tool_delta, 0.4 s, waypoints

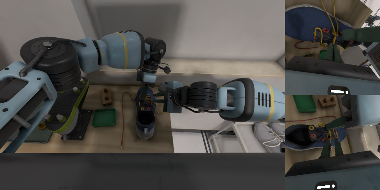R 60 416 286, -52 72 46, 7 -50 86, 14. L 2 430 303, -19 88 -43, 9 -42 -90, 3. Base. Head 0 54. Camera 1350, 0 81 59, 100 0 0

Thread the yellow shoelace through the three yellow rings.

R535503506499494497500 L475506489501507504497 B500500500 E502498
